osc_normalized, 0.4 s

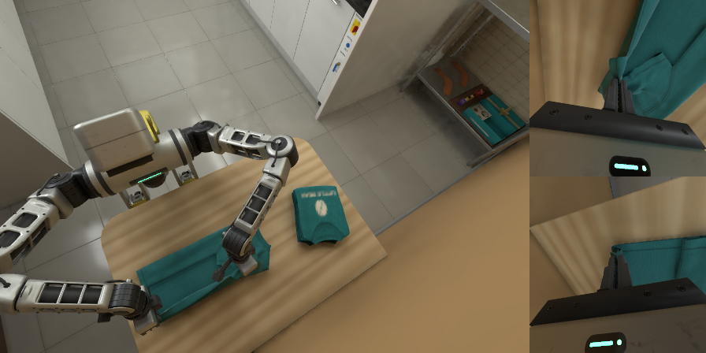R 486 -155 848, 31 0 -95, -95 0 -31, 3. L 486 139 889, 23 0 -97, -96 -13 -23, 3. Base. Camera 534 68 1768, -30 30 -91, 49 86 12

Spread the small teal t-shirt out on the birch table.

[-0.076, 0.000, -0.026, 0.000, -0.093, 0.000, 0.99, -0.169, 0.005, -0.063, -0.050, -0.062, 0.189, 0.99, 0.000, 0.000, 0.000]
